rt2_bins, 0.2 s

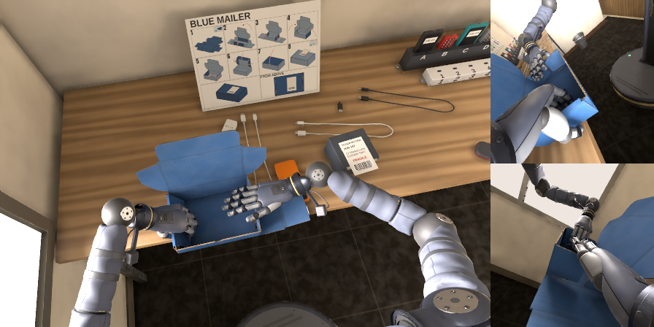R 468 -44 816, -11 49 -86, 23 86 46, 30, tips 56 103 74, 27 143 97, 4 154 102, -17 145 98, -40 122 86. L 497 178 828, 0 0 -100, 20 98 0, 42, tips 15 -19 125, 21 -76 126, 4 -75 125, -13 -76 122, -27 -78 109. Base. Camera 189 93 1777, 42 -16 -89, -37 -93 -1

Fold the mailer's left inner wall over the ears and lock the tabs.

0 128 128 128 128 128 128 175 128 128 128 128 128 128 128 128 128 128 128 128 128 128 129 127 128 129 128 128 128 146 128 128 128 127 129 128 128 128 128 128 128 128 128 128 128 128 128 128
